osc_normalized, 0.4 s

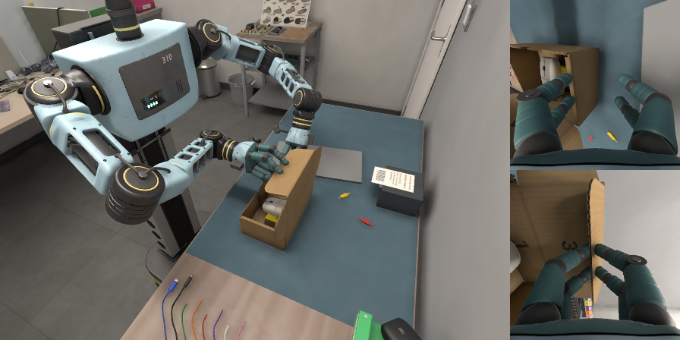R 471 30 994, 99 9 -5, 5 0 100, 0, tips 19 -7 131, 19 5 130, -19 6 130, -19 -7 131. L 433 167 869, 5 -51 -86, -8 85 -51, 60, tips 19 38 131, 19 -38 131, -19 -38 131, -19 38 131. Base. Camera 727 -429 1467, -44 60 -67, 83 55 -6

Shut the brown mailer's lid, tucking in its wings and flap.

[0.064, 0.007, -0.130, 0.034, -0.393, 0.007, 1.00, 0.000, 0.000, 0.000, 0.000, 0.007, 0.009, 0.000, 0.005, 0.008, 0.000, 0.007, -0.003, 0.000, 0.000, 0.000, 0.000, 0.000, 0.000, 0.21, 0.000, 0.000, 0.000, 0.000, 0.005, -0.006, 0.000, 0.007, -0.008, 0.000, 0.000, 0.000, 0.000, 0.000, 0.000]
